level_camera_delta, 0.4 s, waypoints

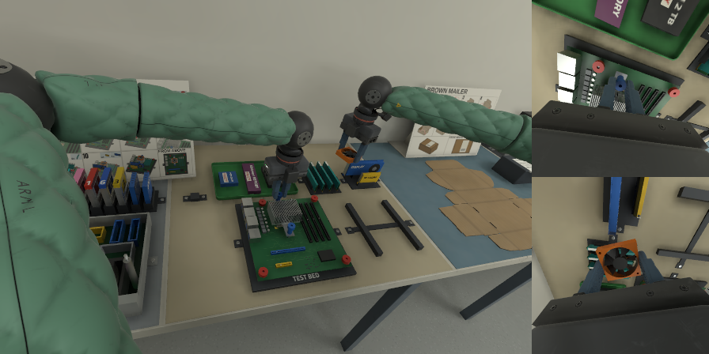R 341 447 705, 0 100 0, 56 0 -83, 59. L 110 503 539, 0 100 -1, 94 1 35, 17. Base. Camera 1380, 9 64 77, 99 -14 0

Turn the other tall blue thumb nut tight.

R500500500500500500494 L501500499500502500510 B500500500
